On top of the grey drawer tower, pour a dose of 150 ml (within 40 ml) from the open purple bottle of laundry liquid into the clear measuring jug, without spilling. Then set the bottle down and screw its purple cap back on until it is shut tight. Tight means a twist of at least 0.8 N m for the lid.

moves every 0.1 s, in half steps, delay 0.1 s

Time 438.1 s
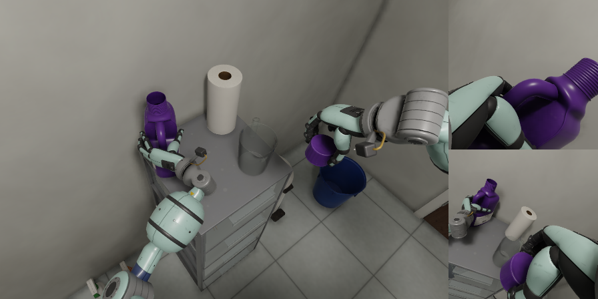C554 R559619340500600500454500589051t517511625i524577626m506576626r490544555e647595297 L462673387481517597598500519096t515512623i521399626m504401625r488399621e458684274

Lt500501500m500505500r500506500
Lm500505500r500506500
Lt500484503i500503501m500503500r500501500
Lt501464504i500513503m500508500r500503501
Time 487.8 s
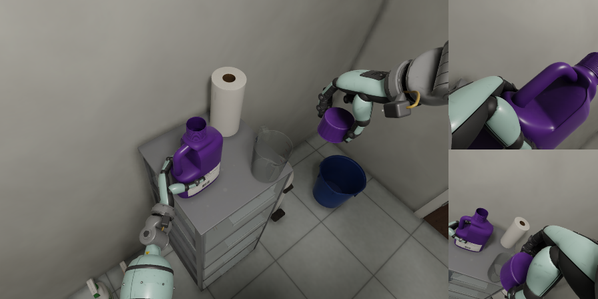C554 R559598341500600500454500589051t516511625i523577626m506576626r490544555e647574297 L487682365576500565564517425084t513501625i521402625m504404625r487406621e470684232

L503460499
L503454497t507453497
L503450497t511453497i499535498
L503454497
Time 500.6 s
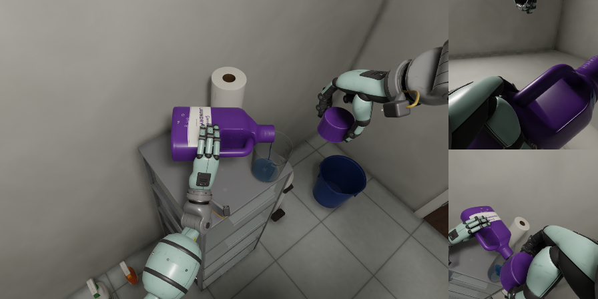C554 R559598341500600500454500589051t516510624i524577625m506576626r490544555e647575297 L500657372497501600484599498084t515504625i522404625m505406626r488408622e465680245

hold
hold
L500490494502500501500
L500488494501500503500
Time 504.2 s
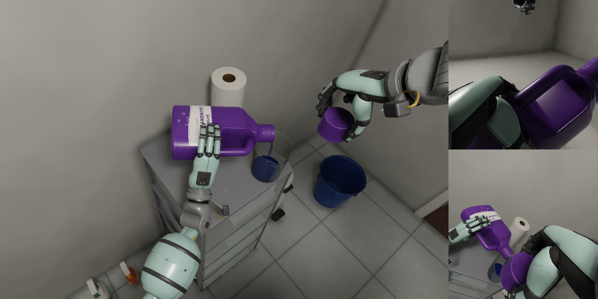C554 R559598341500600500454500589051t516510624i524577625m506576626r490544555e647575297 L500656372497502600482598498084t515504625i522404625m505406626r488408622e464679245

L499496496
L499506496502500488500
L498516495504500476500
L498518493504500470500
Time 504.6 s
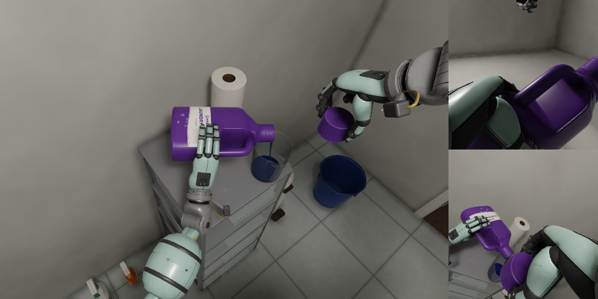C554 R559598341500600500454500589051t516510624i524577625m506576626r490544555e647575297 L500659372497501600490599498084t515504625i522404625m505406626r488408622e466681245

L500512494506500470500
L499508496505500474500
L499504496503500478500
L502502494504500482500
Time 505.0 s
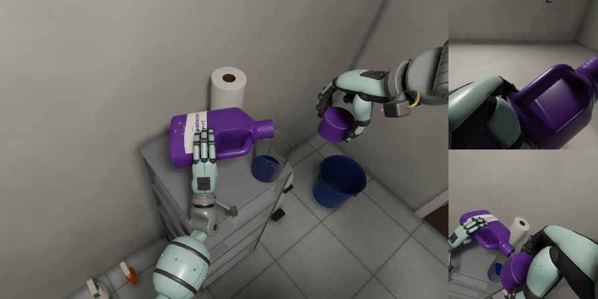C554 R559598341500600500454500589051t516510624i524577625m506576626r490544555e647575297 L500662372497500600508600500084t515504625i521404625m504406626r487408622e470683246

L502500494504500489500
hold
Rt499513500m501493498 L501494496
hold
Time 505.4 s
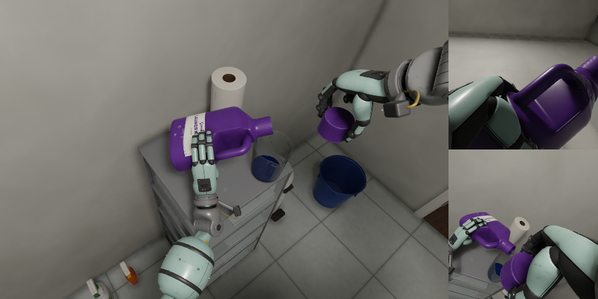C554 R559598341500600500454500589051t516510624i524577625m506576626r490544555e647574297 L500663372497499600516599501084t516504625i521404625m504406626r487409622e473684246

hold
L500494494502500501500
hold
L499492496501500504500
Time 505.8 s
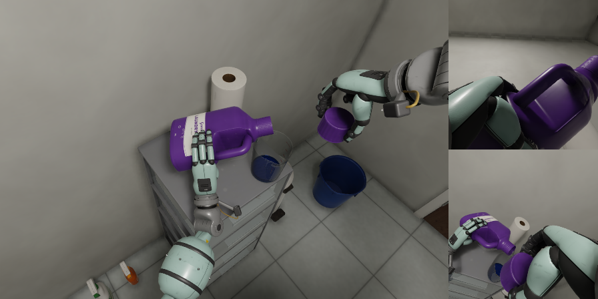C554 R559598341500600500454500589051t515510625i524577625m507576625r490544555e647575297 L500663372497499600516599501084t516504625i521404625m504406626r487409622e473684246

Rt501513499 L499490496499500508500
L499488496500500513500
L500486494500500517500e496494518
L500484494501500522500
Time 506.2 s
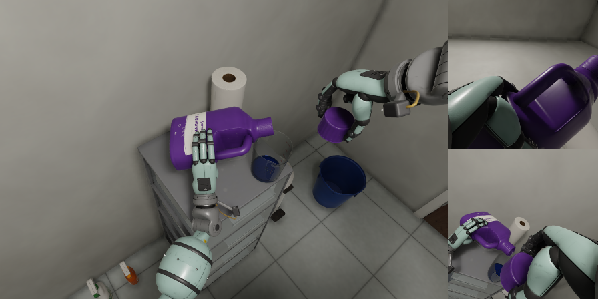C554 R559598341500600500454500589051t515510625i524577625m507576625r490544555e647574297 L500662372497500600508600500084t516504625i521404625m504406626r487409622e471683246

L500484494501500522500
R500498494t502514499 L501484496499500521500
L501482496500500519500
L502480494500500517500
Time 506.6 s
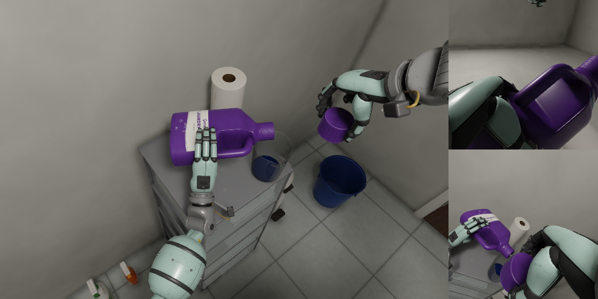C554 R559598341500600500454500589051t516510625i524577625m507576625r490544555e647574297 L500660372497501600493600498084t516504625i521404625m504406626r487409622e467681245

L502478494501500515500
L502482494502498513500
L502484494501500509500
L502488494501500504500
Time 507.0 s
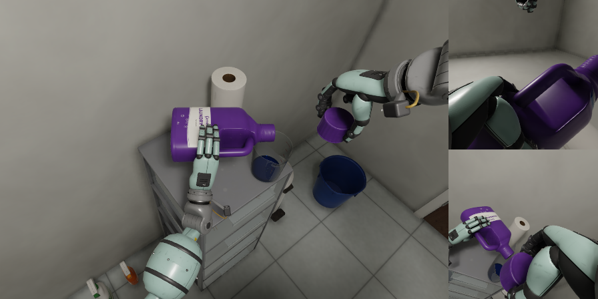C554 R559598341500600500454500589051t516510625i524577625m507576625r490544555e647574297 L500657372497502600484599498084t516504625i521404625m505406626r487409622e465680245

hold
L499494496502500501500
hold
hold
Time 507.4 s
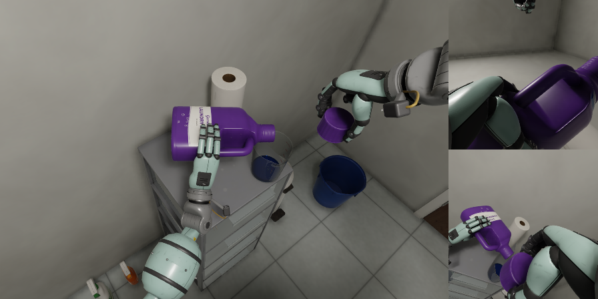C554 R559598341500600500454500589051t516510625i524577625m507576625r490544555e647574297 L500657372497502600483598497084t515504625i522404625m505406626r488408622e464679245

hold
hold
hold
L502490494502500501500
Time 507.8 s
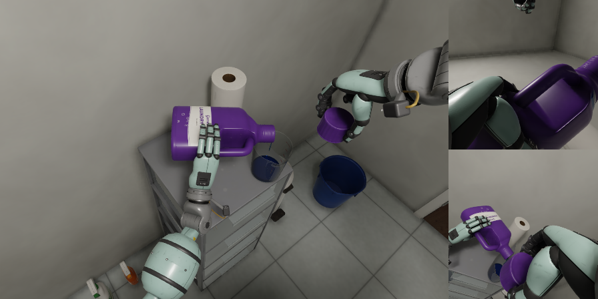C554 R559598341500600500454500589051t516510625i524577625m507576625r490544555e647574297 L500657372497502600483598498084t515504625i522404625m505406626r488408622e464679245

L502488494503500503500
hold
L499492496502500501500
hold
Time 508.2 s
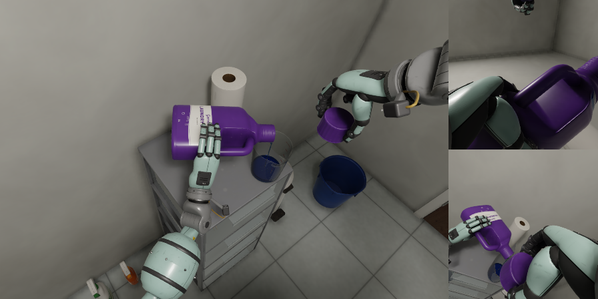C554 R559598341500600500454500589051t516510625i524577625m507576625r490544555e647574297 L500656372497502600481598498084t515504625i522404625m505406626r488408622e464679245

hold
hold
hold
hold
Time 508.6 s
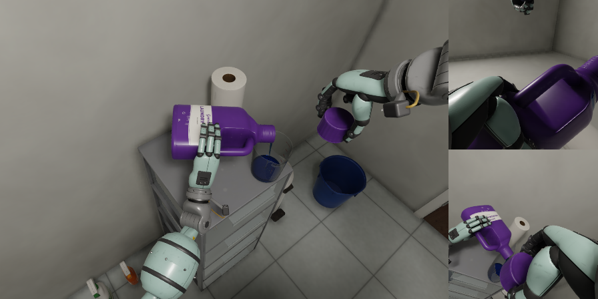C554 R559598341500600500454500589051t516510625i524577625m507576625r490544555e647574297 L500656372497502600480598498084t515504625i522404625m505406626r488408622e464679245

hold
hold
hold
hold
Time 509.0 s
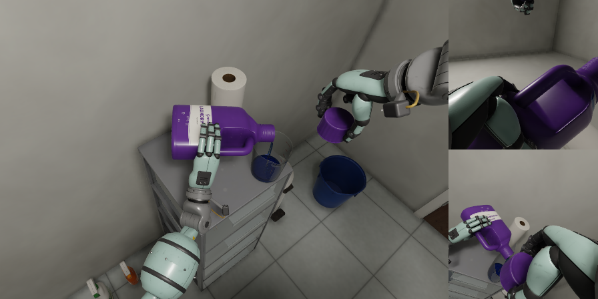C554 R559598341500600500454500589051t516510625i524577625m507576625r490544555e647574297 L500656372497502600481598498084t515504625i522404625m505406626r488408622e464679245

hold
hold
hold
Rt502514498m499493498
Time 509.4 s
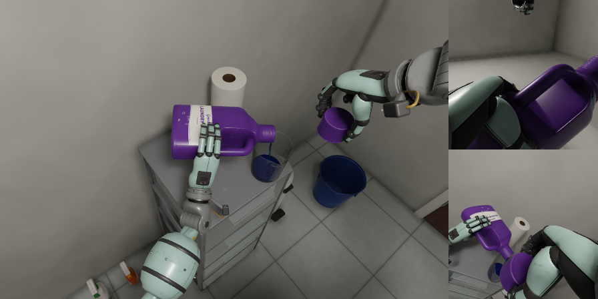C554 R559598341500600500454500589051t516510625i524577625m507576625r490544555e647574297 L500656372497502600481598498084t515504625i522404625m505406626r488408622e464679245

L500496494501500496500
L500506494503500486500
L498518495504500476500
L498520495506500470500
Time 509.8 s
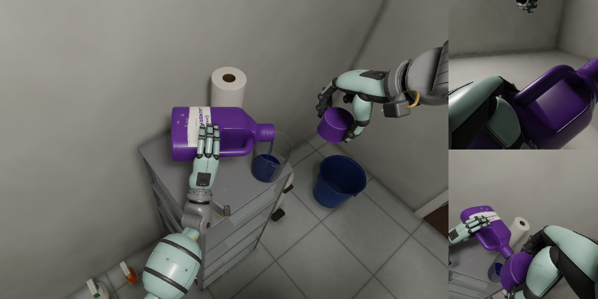C554 R559598341500600500454500589051t517510624i524577625m506576625r490544555e647574297 L500659372497501600490599498084t515504625i522404625m505406626r488408622e466680245

L498512495506500470500e541518522
Rt500513499 L499508496503500473500
L499504496503500478500
L502502494504500482500
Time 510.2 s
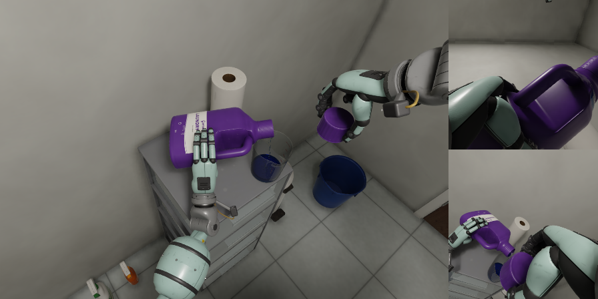C554 R559598341500600500454500589051t517510624i524577625m506576625r490544555e647575297 L500662372497500600510600500084t515504625i521404625m504406626r487408622e472683246

L502500494502500488500
hold
hold
Rt499513499
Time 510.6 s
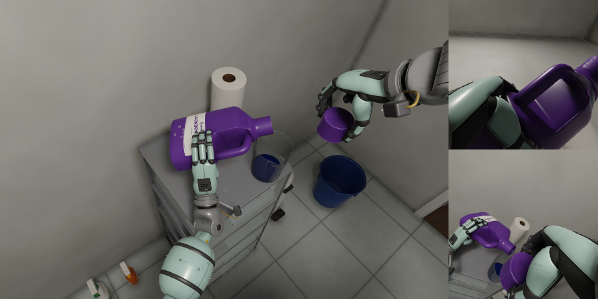C554 R559598341500600500454500589051t517510624i524577625m506576625r490544555e647574297 L500662372497500600516599501084t516504625i521404625m504406626r487409622e474684246

hold
hold
L500494494501502496500
L501496492499504489500
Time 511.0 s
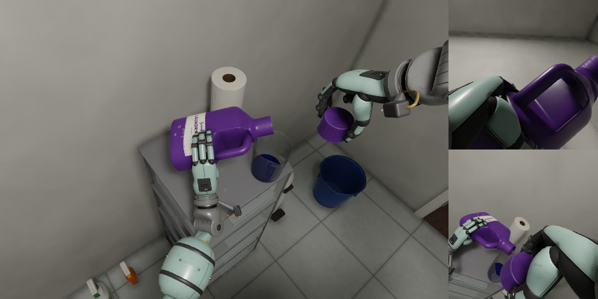C554 R559598341500600500454500589051t516510624i524577625m506576625r490544555e647574297 L500662372498500600517599500084t516504625i521404625m504406626r487409622e474684245

L499496489496504482500
L500494487493506478500
L500494487493506477500
L500496487493506477500
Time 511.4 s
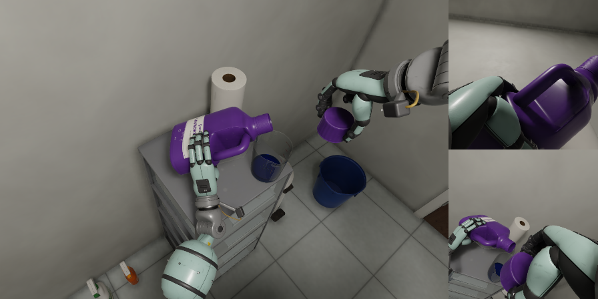C554 R559598341500600500454500589051t516510624i524577625m506576625r490544555e647574297 L500663370502506600533594494084t516504625i521404625m504406626r487409622e477686242

L500496487494506475500
L500496487496508475500
L500496487493508477500e527510503
L498496487493506477500
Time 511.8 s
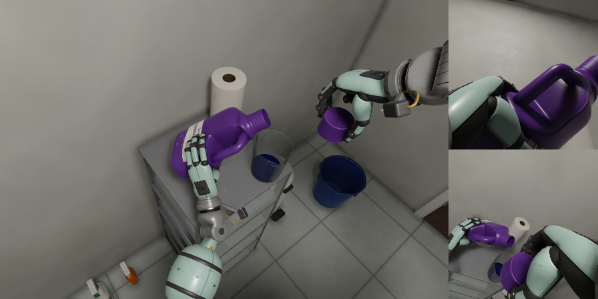C554 R559598341500600500454500589051t516510624i524577625m506576625r490544555e647575297 L500664369509511599551585486084t516504625i521404625m504406626r487409622e481688238

L500496487494506475500
L500494487495506477500
L500496487493508477500
L500496487493508477500
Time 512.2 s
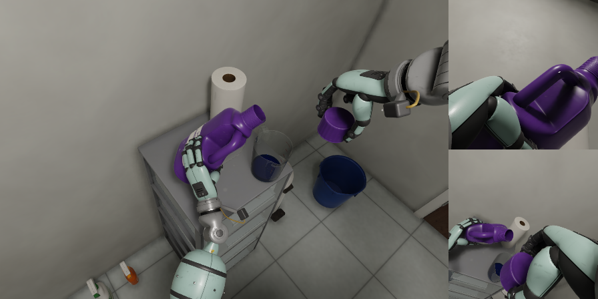C554 R559598341500600500454500589051t516510624i524577625m506576625r490544555e647575297 L500664367517515598565572478084t515504625i520404625m504406626r487409622e486689235

L499496489493506477500
L499498489494506475500
L500496487494508475500
Rt499513499 L500496487493508477500
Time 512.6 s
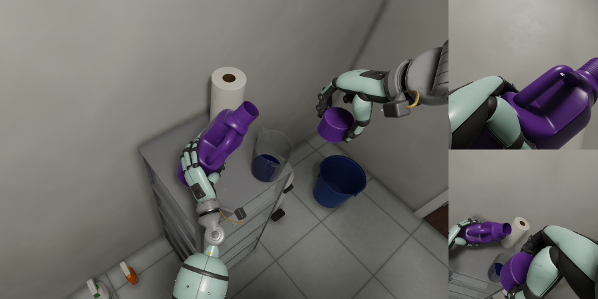C554 R559598341500600500454500589051t516510624i524577625m506576625r490544555e647575297 L501665365525517595577556470084t514504625i520404625m504406626r487408622e488690232

L498496487495508477500t504450497r501507500
L501500485497510478500
L502504482497516478500
L503508478500520481500
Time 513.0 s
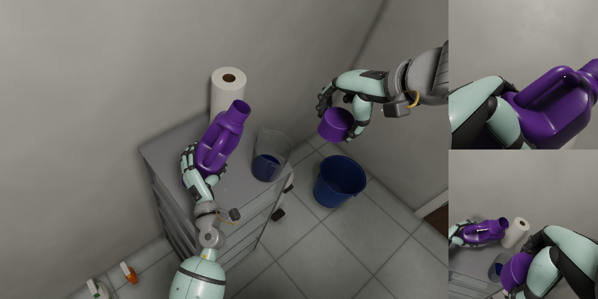C554 R559598341500600500454500589051t515510624i524577625m506576625r490544555e647575297 L501666363536516592583540461084t514504625i521404625m504406626r487408622e484689229

L504510476501522484500t506450497
L505512474503522486500
L507512475503522486500
L507512475503524484500
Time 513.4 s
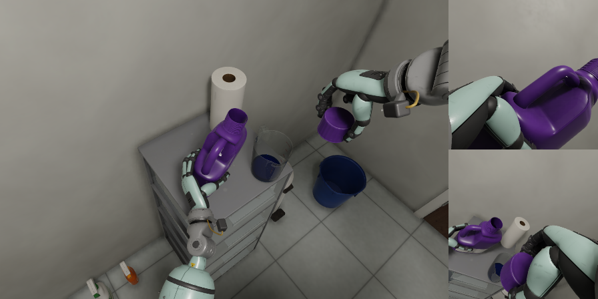C554 R559598341500600500454500589051t515510624i524577625m506576625r490544555e647575297 L503670358552510585579531447084t514504625i521404625m504406626r487408622e480687223

L507512475503524484500
L506512477503524486500
L506514477503524486500
L506512477503524484500t507450497m500517498
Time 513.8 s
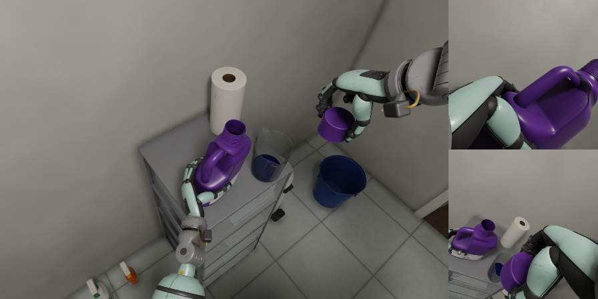C554 R559598341500600500454500589051t515510624i524577625m506576625r490544555e647575297 L505673354567503574571523434083t514504625i521404625m504406626r487408622e479686219

L507512479503520486500
L506508481504516489500
L505506485503514491500
L504502489503510492500
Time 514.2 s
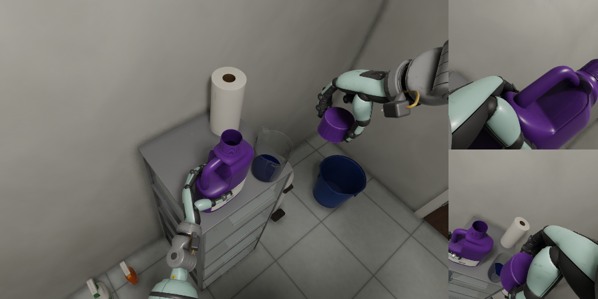C554 R559598341500600500454500589051t515510624i524577625m506576625r490544555e647575297 L506676350577495564564518425083t514503625i520404625m503406626r487408622e480686217

L503498492
L502496494501502498500
Rt501513499 Lt508450496r500507500
hold
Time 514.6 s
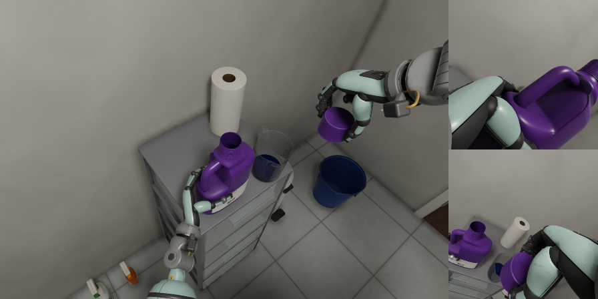C554 R559598341500600500454500589051t515510624i524577625m506576625r490544555e647575297 L507676349578494562562517424083t514503625i520404625m503406626r487408622e479686217

L501496496
L501500496501498496500
L503504497500498494500
L503506497500498494500
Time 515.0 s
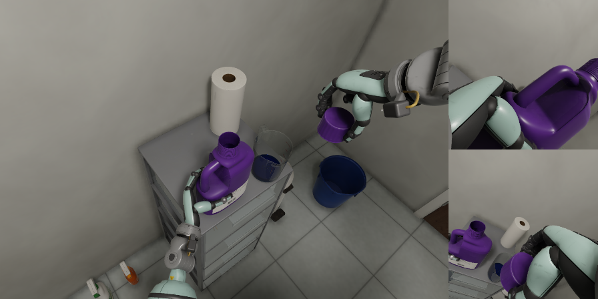C554 R559598341500600500454500589051t515510624i524577625m506576625r490544555e647575297 L507677349577493563563515424083t515503625i520404625m503406626r486408622e481686217

L503506497500500494500
L503506497e518508523
L501506496e516508522
L499504496
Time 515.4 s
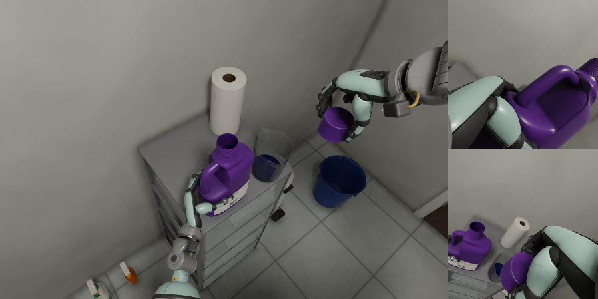C554 R559598341500600500454500589051t515510624i524577625m506576625r490544555e647574297 L507680350577492563564513424083t516503625i520404625m503406626r486408622e485687217

L501504496
L501504496
L499506496e499504523
L499506496e497502522
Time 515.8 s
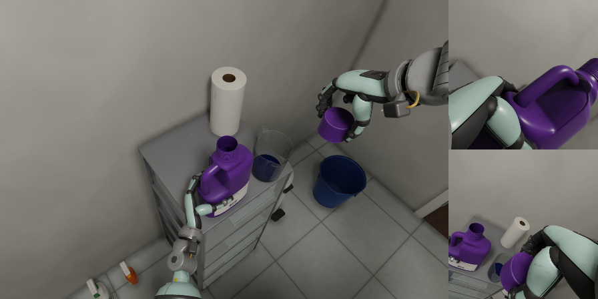C554 R559598341500600500454500589051t515510624i524577625m506576625r490544555e647575297 L507682350577491563564514424083t515503625i520404625m503406626r486408622e486688217

L501506496e499504523
L501504496e502504524
L501506496e503506522
R501498496 L501494496t505451497m501518498r501507500e497504522
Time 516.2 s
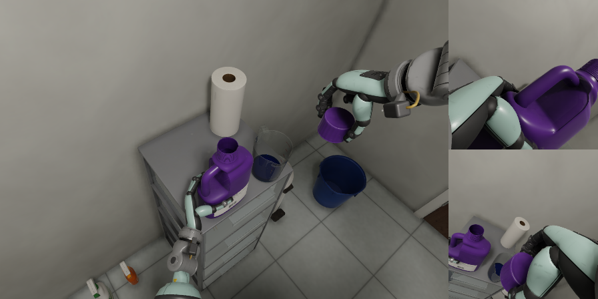C554 R559598340500600500454500589051t515510624i524577625m506576625r490544555e647574297 L508683349577492563564514424083t516503625i521404625m503406626r486408622e486688217

L499492497
hold
hold
R501498492
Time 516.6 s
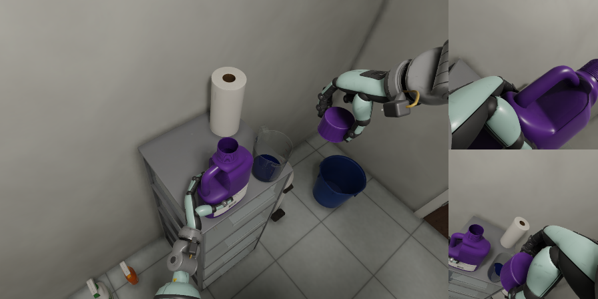C554 R559598341500600500454500589051t515510624i524577625m506576625r490544555e647575297 L507683350577492563564513424083t515503625i520404625m503406626r486408622e485688217

hold
Rt502513499m500494498 Lt507454498i499532499m501516498
L499496496t507464501i499526500m501513499r501506500
L501498496t506473502i500521500m501511499r501504500
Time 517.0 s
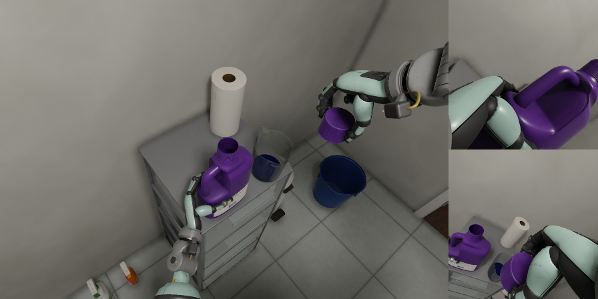C554 R559598341500600500454500589051t516510624i524577625m506576625r490544555e647575297 L507683350577492563564514424084t515504625i520404625m503406626r486408621e486688217

L501498496t506482502i500517501m501508499r501503500
Lt505486502i500515501m501507499
Lt504488502i500513501m501507499
Lt503490502i500512501m501506500r500502500
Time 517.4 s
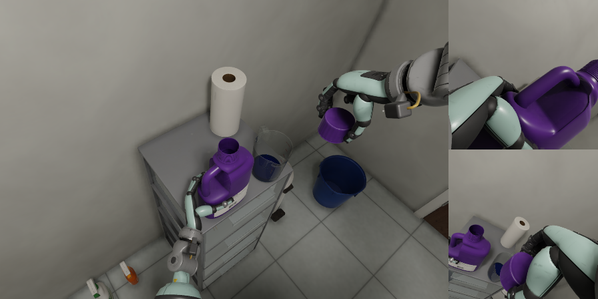C554 R559598341500600500454500589051t517510624i524577625m506576625r490544555e647575297 L507683349577491563564514424086t517506624i520404625m503406625r487408621e486688217

Lt502491502i500511501m501505500
Lt501492502i500510501
R499498496 Lt501487503i500512501
Rt499513499m500494499 Lt501470503i500520501m501510500r501504501
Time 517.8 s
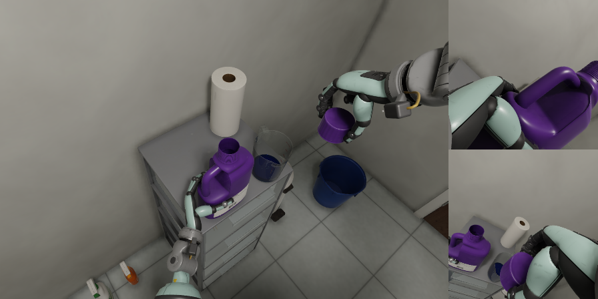C554 R559598341500600500454500589051t517510624i524577625m506576625r490544555e647575297 L507683349577491563564514424088t517508624i520404625m504406625r486408621e486688217

Lt502452499i500529499m501515498r501506501
Lt503447497i500533498m501518498r501507501
Lt503450496i500534498
L501500498t502451496i500534498m501518498
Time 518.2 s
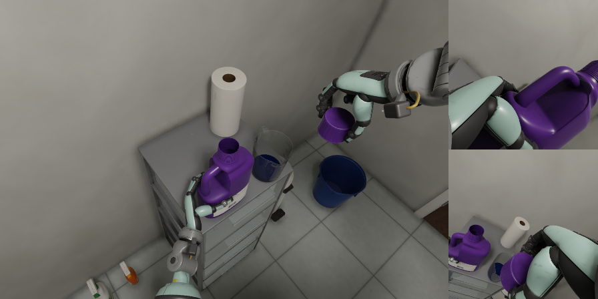C554 R559598341500600500454500589051t515510624i524577625m506576625r490544555e647575297 L507683349577491563564514424083t517503625i520404625m504406626r487408622e486688217

L501504498
hold
hold
hold
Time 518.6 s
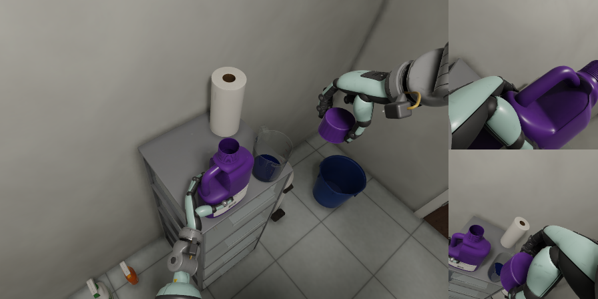C554 R559598340500600500454500589051t515510624i524577625m506576625r490544555e647575297 L508683350577491563564514424083t518503625i521404625m504406626r487408622e487688217

hold
L497504497t500452496
L497506497
hold
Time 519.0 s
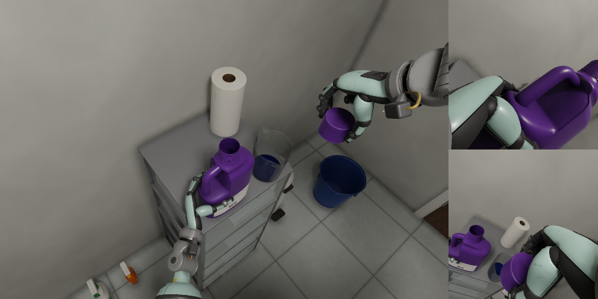C554 R559598340500600500454500589051t515510624i524577625m506576625r490544555e647575297 L508683350577491563563514424083t518503625i521404625m504406626r487408622e487688217

Rt502513499
Lt498452496
L496506494
R495498496
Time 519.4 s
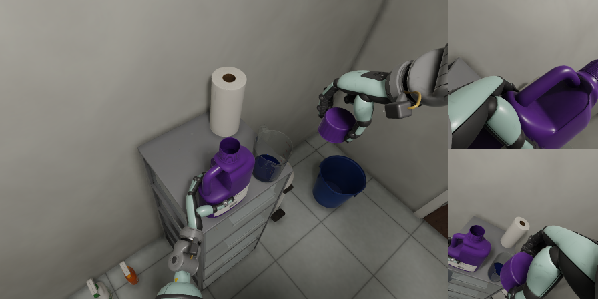C554 R559598340500600500454500589051t516510624i524577625m506576625r490544555e647575297 L508683350577491563563514424083t518503625i521404625m505406626r487408622e487688217

R485502499500492500500
R473508504500484500500
R458516507500474500500
R446518511502466501500 Lt497452496
